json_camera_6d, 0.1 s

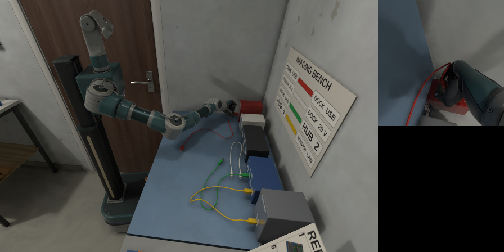R 296 -78 1215, 76 54 37, 12 -67 74, 2, tips 19 34 106, 18 60 108, 6 43 74, -10 40 66, -21 39 59. Base. Camera 1509, -1 -81 -59
{"arm": {"position": [0.296, -0.078, 1.215], "rotation": [-0.640, 0.517, 0.569, 0.117, -0.666, 0.737], "gripper": 0.002, "thumb": [0.019, 0.034, 0.106], "index": [0.018, 0.060, 0.108], "middle": [0.006, 0.043, 0.074], "ring": [-0.010, 0.040, 0.066], "little": [-0.021, 0.039, 0.059]}, "base": [0.000, 0.000, 0.000]}

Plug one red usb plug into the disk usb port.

{"arm": {"position": [0.297, -0.081, 1.214], "rotation": [-0.640, 0.517, 0.569, 0.116, -0.666, 0.737], "gripper": 0.000, "thumb": [0.020, 0.052, 0.096], "index": [0.021, 0.044, 0.098], "middle": [0.006, 0.043, 0.071], "ring": [-0.010, 0.040, 0.063], "little": [-0.020, 0.039, 0.056]}, "base": [0.000, 0.000, 0.000]}
